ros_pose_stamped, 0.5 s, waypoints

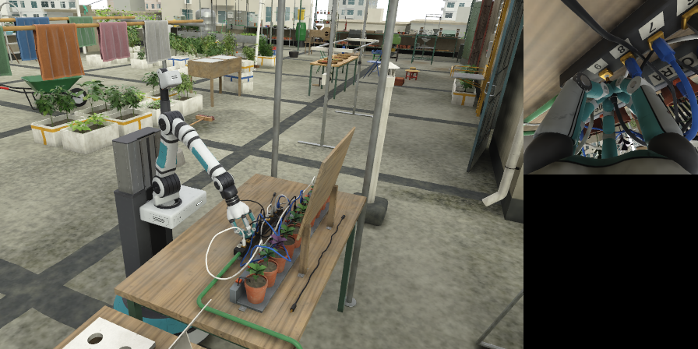R 604 -151 70, 48 -3 -88, 88 -1 48, 7, tips 0 -6 139, 10 -2 144, 10 9 143, -12 9 143, -10 -3 144. Base. Camera 1235 -1435 983, -37 84 -40, 91 42 3
pose: {position: {x: 0.6042, y: -0.1506, z: 0.0703}, orientation: {x: 0.693, y: 0.678, z: 0.165, w: 0.182}}
gripper: {position: 0.0073}
thumb: {thumb_x: 0.0000, thumb_y: -0.0065, thumb_z: 0.1387}
index: {index_x: 0.0096, index_y: -0.0022, index_z: 0.1444}
middle: {middle_x: 0.0101, middle_y: 0.0093, middle_z: 0.1427}
ring: {ring_x: -0.0116, ring_y: 0.0090, ring_z: 0.1426}
little: {little_x: -0.0102, little_y: -0.0027, little_z: 0.1445}
base: {forward: 0.0000, left: 0.0000, turn_left: 0.000}

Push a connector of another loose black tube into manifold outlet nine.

pose: {position: {x: 0.6043, y: -0.1503, z: 0.0829}, orientation: {x: 0.692, y: 0.679, z: 0.163, w: 0.183}}
gripper: {position: 0.0310}
thumb: {thumb_x: 0.0000, thumb_y: 0.0150, thumb_z: 0.1198}
index: {index_x: -0.0333, index_y: 0.0110, index_z: 0.0951}
middle: {middle_x: -0.0170, middle_y: -0.0229, middle_z: 0.1004}
ring: {ring_x: 0.0163, ring_y: -0.0223, ring_z: 0.1021}
little: {little_x: 0.0328, little_y: 0.0107, little_z: 0.0952}
